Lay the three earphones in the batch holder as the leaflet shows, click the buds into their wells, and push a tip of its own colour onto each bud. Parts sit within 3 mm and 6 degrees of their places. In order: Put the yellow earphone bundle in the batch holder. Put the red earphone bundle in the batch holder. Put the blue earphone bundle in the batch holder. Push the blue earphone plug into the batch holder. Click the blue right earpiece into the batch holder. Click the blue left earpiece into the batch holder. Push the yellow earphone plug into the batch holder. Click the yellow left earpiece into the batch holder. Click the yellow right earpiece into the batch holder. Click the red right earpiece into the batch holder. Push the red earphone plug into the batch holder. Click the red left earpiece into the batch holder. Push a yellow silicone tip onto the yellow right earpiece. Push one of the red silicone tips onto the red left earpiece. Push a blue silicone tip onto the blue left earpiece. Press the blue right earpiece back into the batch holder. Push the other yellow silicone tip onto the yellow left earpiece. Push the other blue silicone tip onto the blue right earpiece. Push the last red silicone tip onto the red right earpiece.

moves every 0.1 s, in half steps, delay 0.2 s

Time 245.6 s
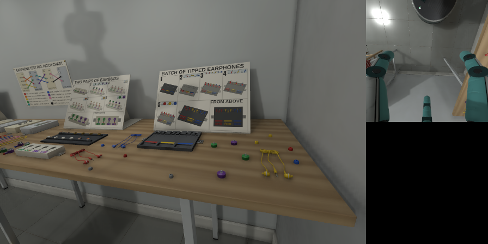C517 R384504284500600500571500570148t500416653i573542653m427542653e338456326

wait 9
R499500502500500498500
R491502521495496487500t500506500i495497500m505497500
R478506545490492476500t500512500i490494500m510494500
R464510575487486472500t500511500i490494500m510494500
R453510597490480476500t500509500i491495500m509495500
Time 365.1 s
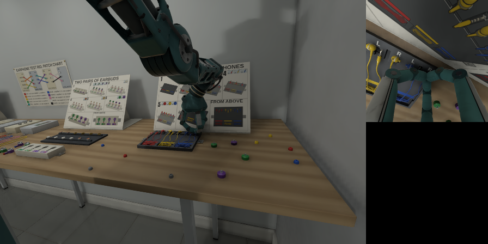C517 R506560403500600501595500469000t500492636i506504636m493504637e492490340

R500506498i492495494m510494493
R500498498
R500492498t500508495i490494493m511494492
Rt500509494i490494492m512493491
Rt500509493i489494491m512493490
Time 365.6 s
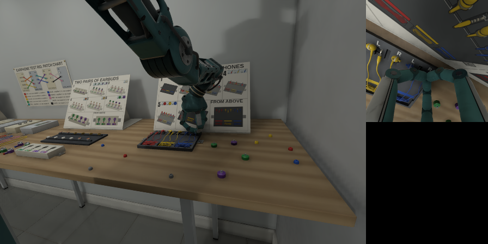C517 R506559403500600500595500469000t500492637i506504636m494504637e492491340

Rt500510492i488493489m513493489
R498494500m513492488
Rt500511491i487492488m514492487
Ri486492487m515492487
Rt500509493i489494490m512493490
R500496500t500503498i496498497m504498497
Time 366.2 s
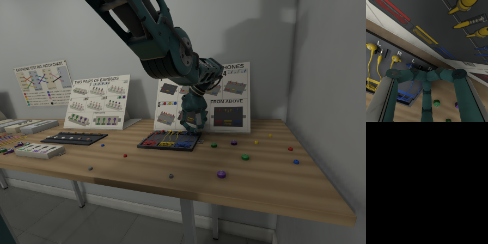C517 R506559402500600500595500469000t500492637i506504637m494504638e492491340

R500498500t500499500i501500500m499500500
Rt500498500i501501500m499501500
R500498500t500497500i502501500m498501500
R500498498t500496500i504502500m496502500
R500496498t500493499i507504499m493504499
R500492498
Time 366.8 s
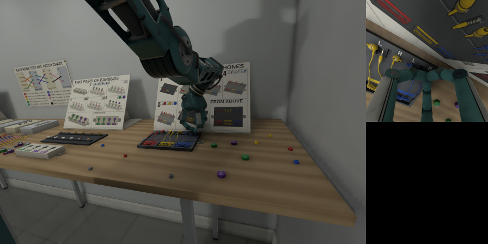C517 R506558403500600500595500469001t500490638i507504637m493504638e492491340

R500490500t500497499i504502500
R500494500
R500496500
hold
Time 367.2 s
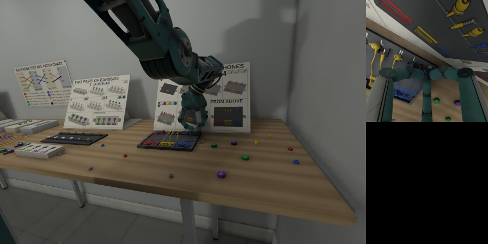C517 R506557402500600500595500469015t500484637i514508636m486508637e491491340

hold
R483490498t500498500i502501500m499501500
R466480496
R460482496
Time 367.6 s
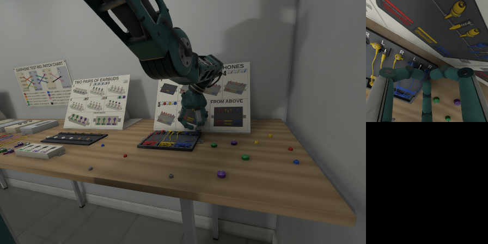C517 R506557403500600500595500469015t500484636i514508636m486508637e491491340

R464490497
R479498499
hold
hold
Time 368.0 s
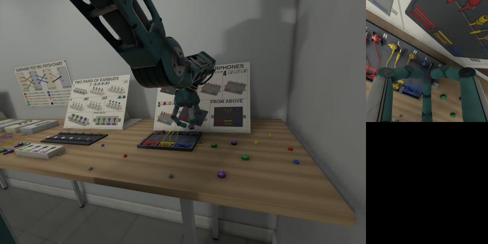C517 R498553402500600500595500469019t500482636i516509637m485509637e486496337

hold
hold
R499502502500532500500
R498504507500566500500
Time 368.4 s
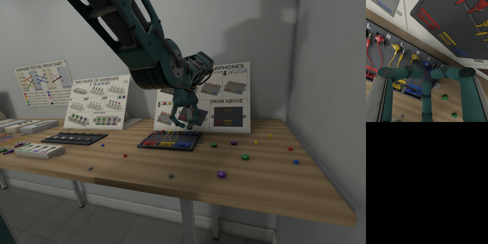C517 R498553402500600500595500469019t500482636i516509637m485509637e486496337

R496506509500584500500
R496504509500586500500
R496504507500588500500
R498504507502588500500
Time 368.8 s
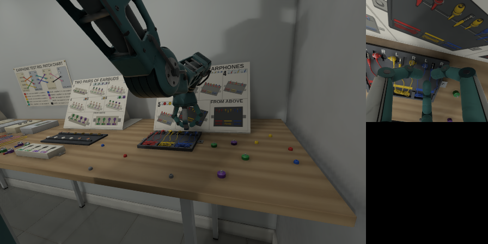C517 R498554403500600500577500436019t500482636i516509637m485509637e484501332

R498508507502586500500
R497510505500580500500
R497518503500558500500
R499526502500532500500
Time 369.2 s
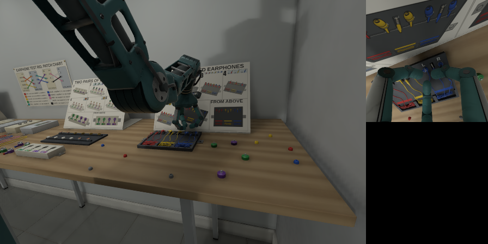C517 R498555405500600500524500403019t500482636i516509637m485509637e478506327

R500528500500514500500
R500520500
hold
R500504498
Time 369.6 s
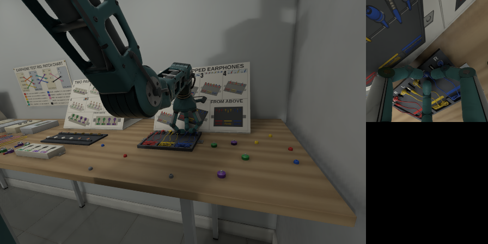C517 R497560405499600500495500400019t500482636i516509637m485509637e475507326

R500504500
hold
hold
hold
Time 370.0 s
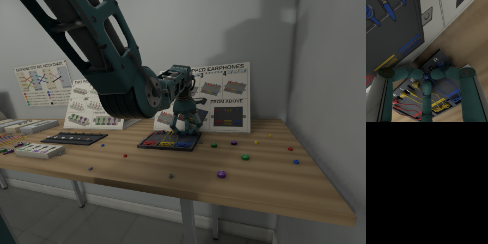C517 R497561405500600501495501400018t500482636i515509636m485509637e475507325

Ri501500502
hold
Rt500504500i498499501m503498500
Rt500505500i496498501m504498500
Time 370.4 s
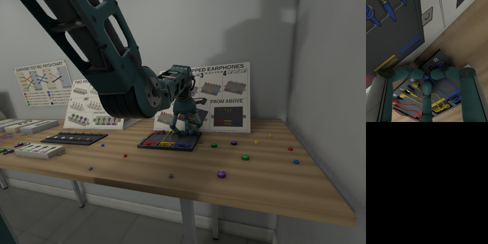C517 R497561405500600501495501400018t500482636i515509636m485509636e475507325

Rt500505500m504497500
Rt500504500i496498501m504497500
Rt500504500i496498500m504498500
Rt500499500i499500500m501500500
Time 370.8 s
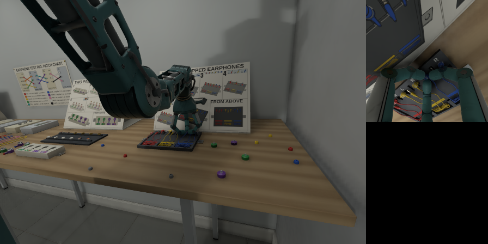C517 R497561405500600501495500400010t500487636i512507636m488507636e475507325

Rt500501498i497498497m503498497
Rt500502498m504498497
hold
hold
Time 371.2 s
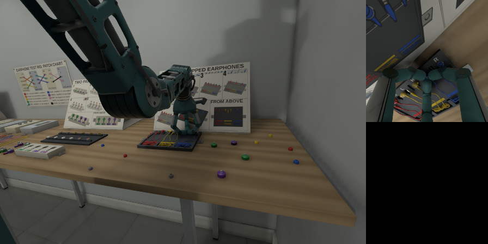C517 R497561405500600500495500400008t500488636i511506636m489506637e475507325

hold
R498494500500504500500
R496486501500508500500
R488488503500510500500
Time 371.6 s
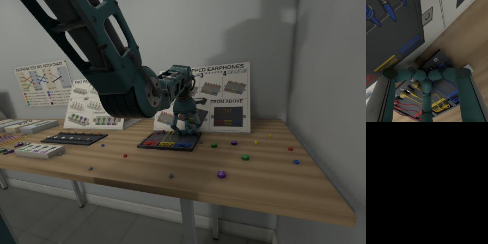C517 R497561405500600500495500400008t500488636i511506636m489506636e475507325

R485494504500510500500m503498498
R490502501
R498504500
R500506500t500501499i498499499
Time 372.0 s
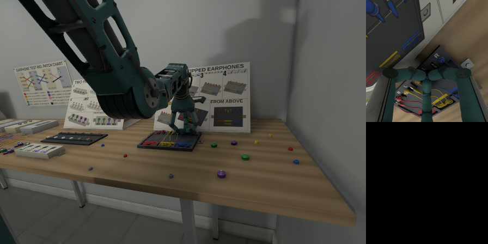C517 R495559406499600500488500401008t500488636i511506636m489506637e474508325

hold
hold
Ri499499499m501499499
Rt500500501i499500500m500500501
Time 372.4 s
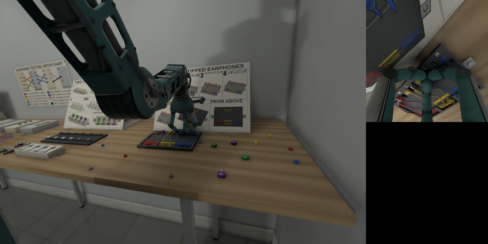C517 R495560406500600501488500401008t500488636i511506636m489506637e473508325

Rt500499500i501500500m499501500
Rt500498500i502501500m498501500
Rt500497500i503502500m497501500
R500502500t500497500
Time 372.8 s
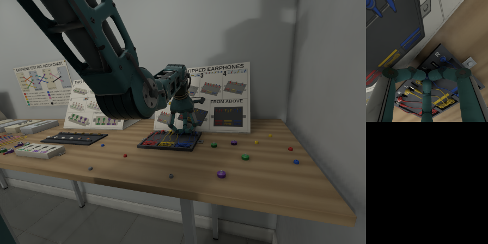C517 R495560406500600501488500401008t500488636i511506636m489506637e473508325

Rm498501500
hold
hold
hold
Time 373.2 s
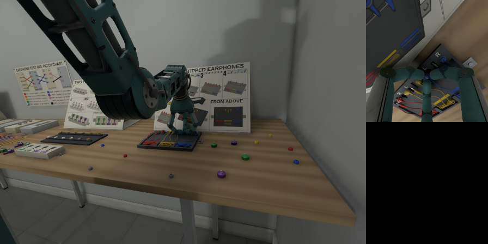C517 R495560406500600500488500401015t500484636i514508636m487508637e473508325

hold
hold
hold
R500490500
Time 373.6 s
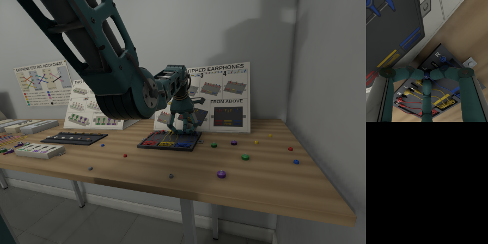C517 R495560406500600500488500401015t500484636i514508636m486508637e473508325

R500484500
R500486500
hold
hold
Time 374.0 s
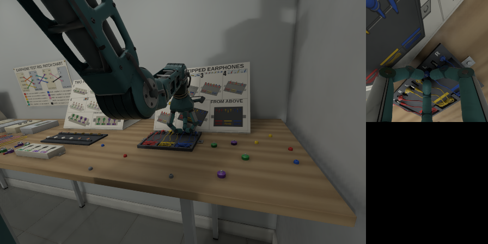C517 R495558406500600501488500401015t500484636i514508636m486508637e473508325

hold
R495484497500484500500t500505500i496498500m504498499
R490472492500466500500
R487474489500458500500t500501500i499499500m502499499
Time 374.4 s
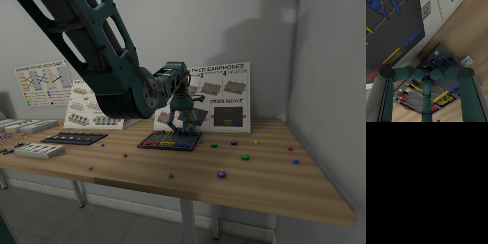C517 R495558406500600500489500401015t500484636i514508636m486508637e473508325

R487488489500462500500t500502499i497498498m504498498
R492496494500478500500t500500499i499500500m501500500
R497500497500492500500t500503499i497498499m503498499
Ri498499499
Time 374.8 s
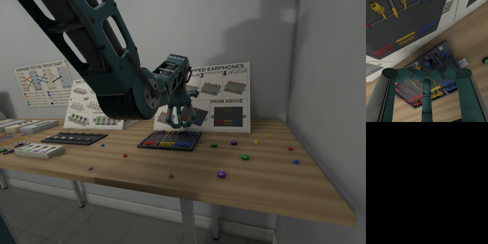C517 R492553404500600501516501401006t500489636i510506635m491505635e474508325

Ri498499499m502499499
Rt500499501i501501501m499501501
Rm498501502
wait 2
R513510509500484500500t500494501i505503501m495503501
R525522518500470500500t500493500i506503500m494503500
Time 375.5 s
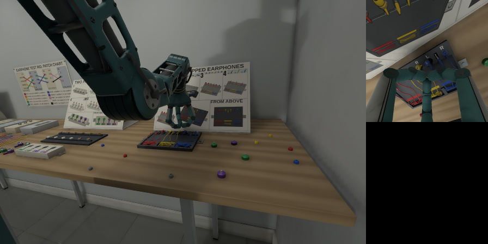C517 R492553404500600501517501401005t500489636i510506636m490505636e474508324

R523530517500476500500i505503500
R510532506500490500500
R500526500t500499500
R500516498
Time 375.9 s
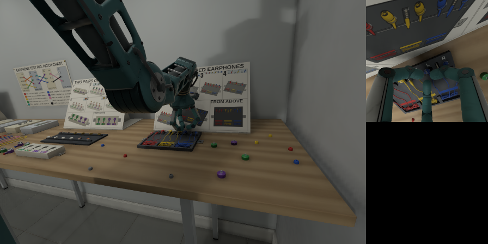C517 R496557406500600500530500405017t500483636i514508636m486508636e477505328

R500508498
R500506498
hold
Ri501500501
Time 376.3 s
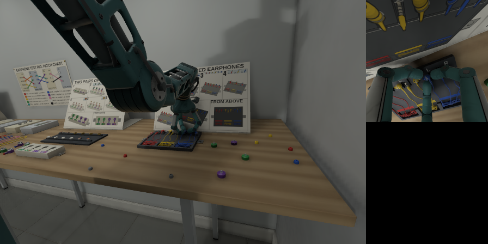C517 R496561407500600501532501405019t500482636i515509636m485509636e477505328

hold
Ri501501502
Rt500503500i499499501m502499500
Rt500505500i496498500m504498500
Rm504498500
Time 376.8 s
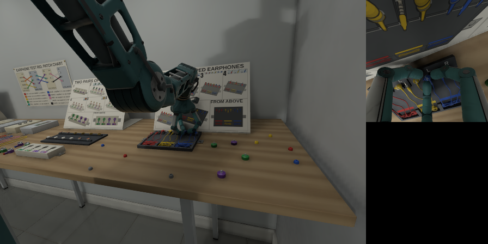C517 R496561407500600501532500405019t500482636i515509636m485509636e477505328

Rt500504500i496498500m504498500
Rt500501500i500500501m500500501
Rt500501499i498499498m502499498
Rt500501498i497498497m503498497
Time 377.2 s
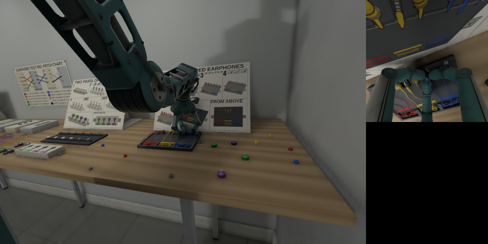C517 R496561406500600500532500405010t500487636i512507637m488507637e477505328

Rt500502499i496498498m504498498
Rt500502499
hold
hold
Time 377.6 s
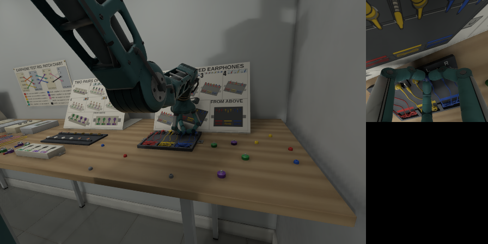C517 R496561406500600500531500405009t500487636i511506636m489507636e477505328

R498496499500508500500
R495494497500516500500
R496496499500514500500
R498500500
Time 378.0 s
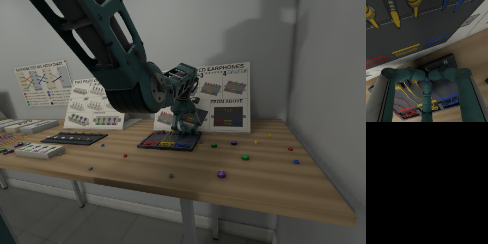C517 R495561406500600500528500404009t500487636i511506636m489507636e477506327

R500504500
hold
hold
R500500500
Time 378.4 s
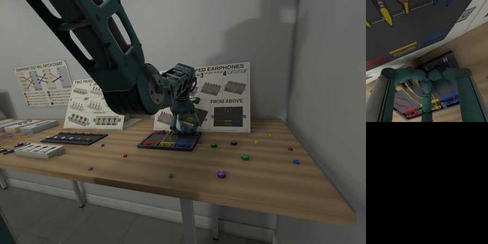C517 R495561406500600500524500403009t500487636i511506636m489507636e476506327

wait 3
Rt500500499i500500499m501500499
Rt500498500i502501500m498501500
Rt500497500i503502500m497502500
Rt500497501
Ri503501501
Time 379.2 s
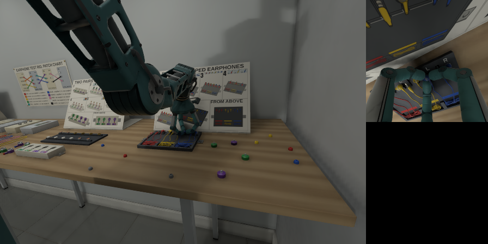C517 R495561406500600500524500403011t500486636i512507636m488507636e476506327

hold
hold
Ri502501501
R502496500
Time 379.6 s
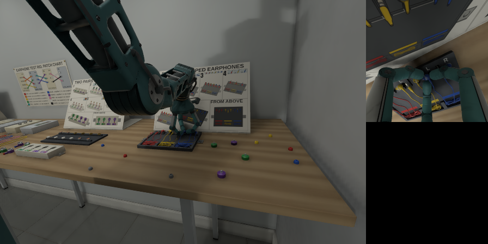C517 R495561406500600500524500403016t500484636i513508636m486508636e476506327

R502488500i503501501
R500486500
Ri501500500
R500496500i499499500
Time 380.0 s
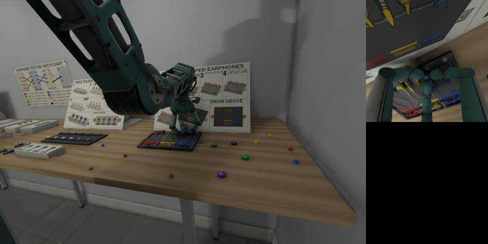C517 R495559406500600500524500403017t500483637i515509637m486508636e476506327

R500498500
Rt500501500
R498490499t500505500i495497500m504498500
R497474497
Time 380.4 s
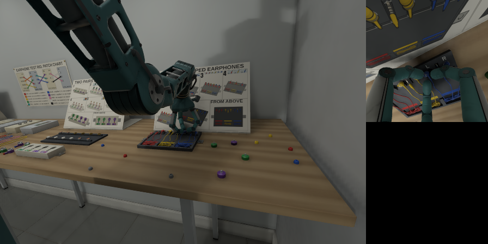C517 R495559406500600500524500403017t500483637i515509637m486508636e476506327

R492468492t500502500i498499500m502499500
R484478487t500502498i497498497m503498498
R482492488t500501500i499499500m502499500
Rt500501499i497499499m502499499
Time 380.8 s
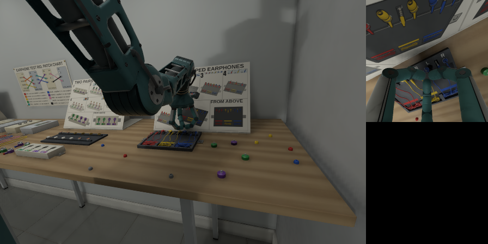C517 R494554405500600501524501403009t500488637i511506637m489507636e476507326

Rt500502499i497498498m502499498
R500500500t500500501i500500501m500500501
Rt500500501
hold
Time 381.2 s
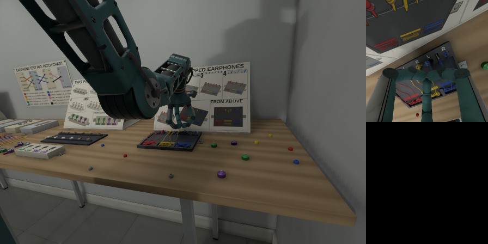C517 R492553404500600500524500403003t500489635i508505635m491505635e475508325

Ri501501500
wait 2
R515508509496504485500
R525518518491506471500
R519522516492504475500
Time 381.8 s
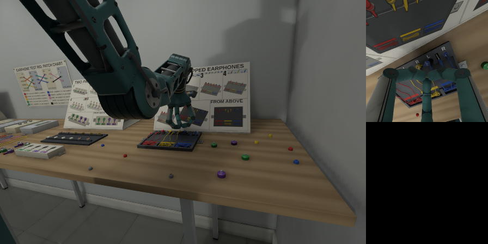C517 R492554404501600500523500403006t500489636i510506636m490506637e475508325

R508524506497502488500
R502520501
R502512500
R503504497
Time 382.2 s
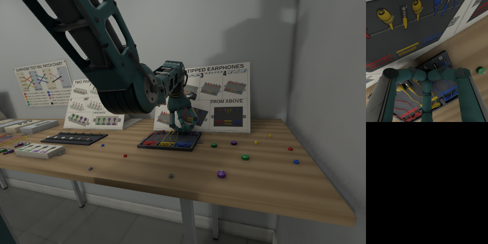C517 R496559406515599495520492402006t500489636i510506636m490506637e473506328

R505504497
R509504496
R509504496
R509504496
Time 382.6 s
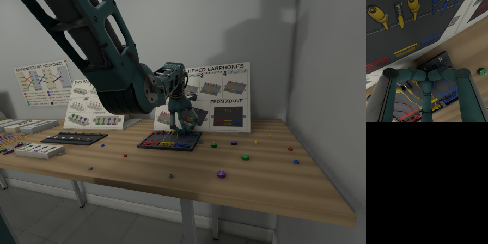C517 R497559406515599496520493402006t500489636i510506636m490506636e473506328

R509502496
R507500496
R509502496
R509506496
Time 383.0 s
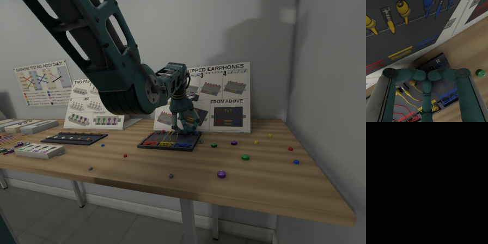C517 R498559405514599496520493402007t500488637i510506636m490506637e474506328

R509506496
R511508493m501499499
R511510493t500502500
Rm502499499
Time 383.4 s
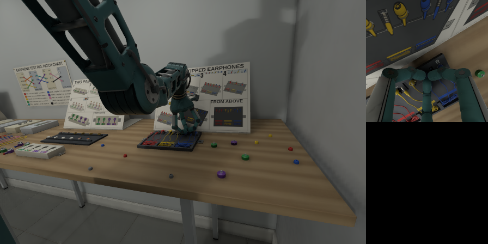C517 R498559405514599496520493402008t500488637i510506636m489506637e474506328

Rt500501500m502499499
Rt500503498i497498498m504498497
hold
hold
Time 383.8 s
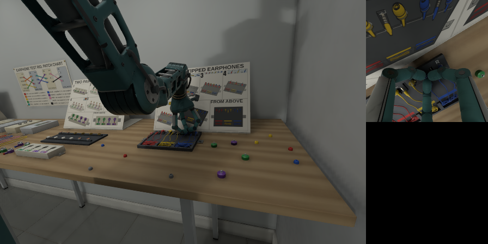C517 R498559405514599496520494402008t500488636i510506636m489507637e474506327

Rm504498498
R509504494t500502500m503498499
R506482492499500504500t500501500m501499500
R499462490503500512500t500499500i501501500m499500500
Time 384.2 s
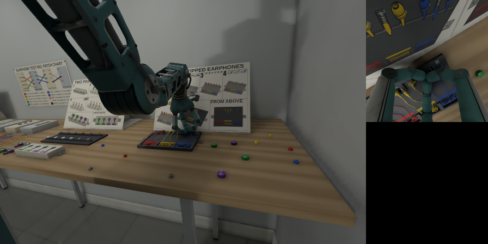C517 R498559405514599496520493402006t500487636i507504634m489507636e474506327

R483462492507500521500i503502501
R471480491508500523500i504503501
R478494493504500515500i504502501
R489498499i503502501
